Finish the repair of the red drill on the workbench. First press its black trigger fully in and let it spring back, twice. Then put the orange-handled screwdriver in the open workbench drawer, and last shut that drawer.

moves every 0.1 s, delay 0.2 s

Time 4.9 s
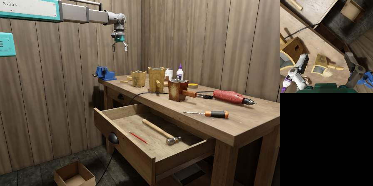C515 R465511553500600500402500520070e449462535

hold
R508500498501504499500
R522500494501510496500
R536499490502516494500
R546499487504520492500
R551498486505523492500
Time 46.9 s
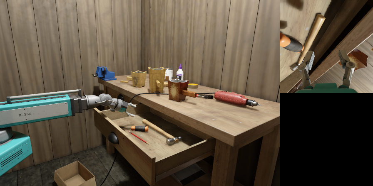C515 R490596510580544541509424564050e430574477

R503494518519494510500
R504495520518493511500
R504495522516493511500
R504495523512495508500
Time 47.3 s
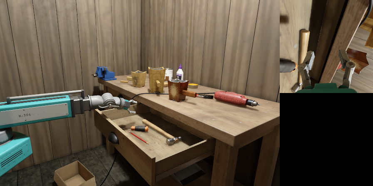C515 R491593517570538560516410540050e436574477

R504496523507497504500
R504498518503499502500
R502499509
hold
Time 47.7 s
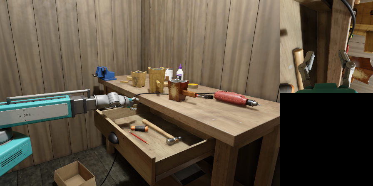C515 R493591527562535570523406527050e441574482

hold
R496500506500500500460
R492501513499500501460
R489502518499500501460
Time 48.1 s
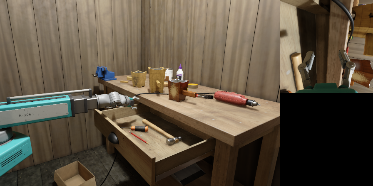C515 R492591529562535570523406526049e441574483

R487502522499500501460
R486501524499500501463
R487501524
R488500524
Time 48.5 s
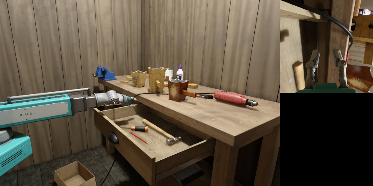C515 R487592539562537570524407528020e437574491

R489498525501500499500
R490496526
R492495526502499498500
R493494526503499497500
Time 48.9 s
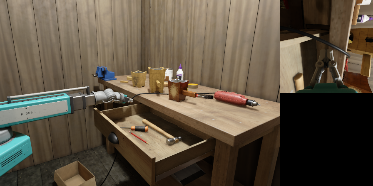C515 R482591551562536570524407527000e433574500

R493494525503500497500
R492494522503500498500
R492494518503500498500
R492495515
